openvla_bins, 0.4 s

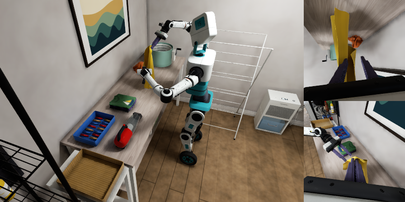R -1 -499 1675, -61 78 11, -54 -52 66, 2. L -75 -296 1710, -7 -29 95, -100 5 -6, 48. Base. Camera 1111, 0 -78 -62

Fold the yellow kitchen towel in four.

128 128 128 128 128 128 0 128 128 128 128 128 128 96 128 128 128
